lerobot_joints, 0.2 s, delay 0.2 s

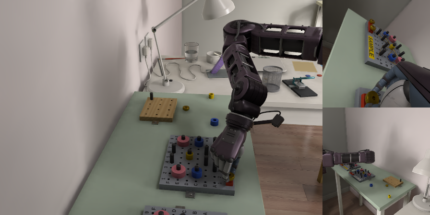R joints 90 26 -106 127 51 -51 53, 368 69 43, 0 -1 -100, 46 89 -1, 9, tips 12 24 104, 13 53 105, 5 38 53, -9 36 47, -18 35 43. Torso joints 580. Base. Camera 403 672 538, 18 -87 -47, -98 -19 -3
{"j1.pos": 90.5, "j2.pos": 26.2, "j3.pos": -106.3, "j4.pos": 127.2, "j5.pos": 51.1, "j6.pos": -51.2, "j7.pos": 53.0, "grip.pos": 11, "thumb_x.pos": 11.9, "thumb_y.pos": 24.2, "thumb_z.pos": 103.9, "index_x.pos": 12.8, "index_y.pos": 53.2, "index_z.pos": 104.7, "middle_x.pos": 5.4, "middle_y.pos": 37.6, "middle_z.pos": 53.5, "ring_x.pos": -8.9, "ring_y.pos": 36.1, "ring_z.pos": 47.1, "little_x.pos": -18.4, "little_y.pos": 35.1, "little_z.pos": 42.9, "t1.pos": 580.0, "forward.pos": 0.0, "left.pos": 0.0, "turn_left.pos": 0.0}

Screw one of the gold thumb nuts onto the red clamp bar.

{"j1.pos": 89.0, "j2.pos": 27.7, "j3.pos": -105.3, "j4.pos": 130.3, "j5.pos": 47.1, "j6.pos": -55.6, "j7.pos": 59.2, "grip.pos": 22, "thumb_x.pos": 12.1, "thumb_y.pos": 16.1, "thumb_z.pos": 104.0, "index_x.pos": 13.2, "index_y.pos": 61.8, "index_z.pos": 105.3, "middle_x.pos": 5.4, "middle_y.pos": 37.1, "middle_z.pos": 54.0, "ring_x.pos": -8.6, "ring_y.pos": 35.9, "ring_z.pos": 47.0, "little_x.pos": -18.1, "little_y.pos": 35.1, "little_z.pos": 42.8, "t1.pos": 580.0, "forward.pos": -0.1, "left.pos": -0.1, "turn_left.pos": 0.0}
